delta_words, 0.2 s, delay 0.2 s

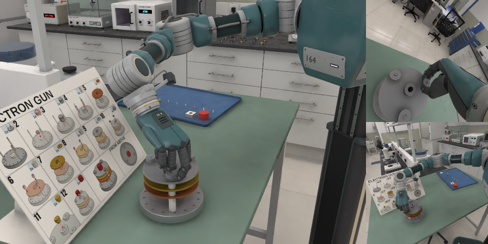R -24 401 638, 0 100 0, 75 -1 -67, 16, tips 15 29 124, 24 58 125, 7 63 126, -10 40 65, -21 39 59. Base. Camera 523, 0 41 91, 100 1 0

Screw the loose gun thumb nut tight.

R left 1 up 1 near 1 cw 39 close 16t502515496i499492497m499490496r500500496l501501496 B500500500
